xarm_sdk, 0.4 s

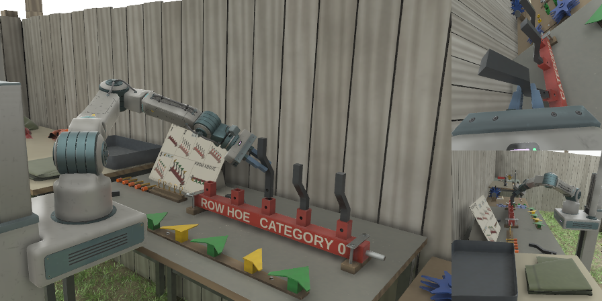R 550 -239 234, 45 -71 -55, -77 0 -64, 15. Base. Camera -464 -931 552, 75 63 -22, 65 -76 2
arm.set_servo_cartesian([549.9, -239.0, 233.5, -130.7, -32.9, -122.6])
arm.set_gripper_position(118)
base.move(0.0, 0.0, 0.0)

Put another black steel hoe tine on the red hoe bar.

arm.set_servo_cartesian([549.1, -238.7, 225.6, -130.5, -33.1, -122.7])
arm.set_gripper_position(0)
